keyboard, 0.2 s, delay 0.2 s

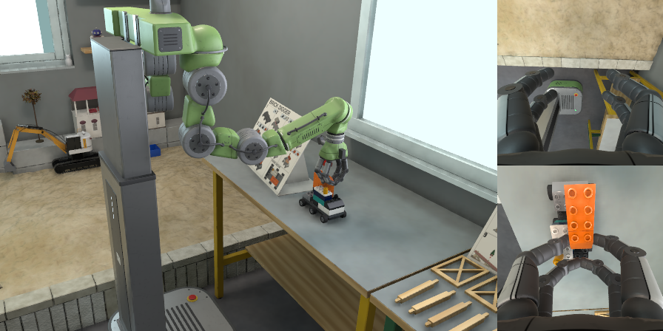R 295 672 1416, 1 100 2, 89 -2 46, 25, tips 18 -18 146, 18 22 146, -18 5 140, -18 -5 141. L -491 594 2124, 0 100 0, 86 0 51, 72, tips 18 44 147, 18 -44 146, -18 -43 147, -18 43 147. Base. Camera 798, 1 40 92, 100 -2 0

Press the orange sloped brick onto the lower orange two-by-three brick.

R> d2 r7 w1 x3 thumb 0 -21 9 index 0 31 14 middle 0 15 8 ring 0 -15 8 L> d1 x1
